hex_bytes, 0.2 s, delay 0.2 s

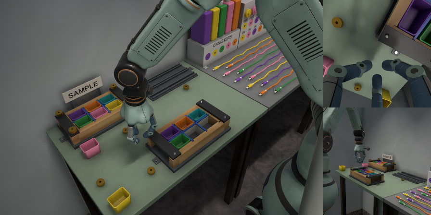R -100 608 549, -3 100 3, 61 4 -79, 21, tips 0 -18 146, 16 9 146, -16 9 147. Base. Camera 1496, -3 67 74, 100 5 0

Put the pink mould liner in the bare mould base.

5F46598287D28157FEDA1800800800800800800800800800800800800
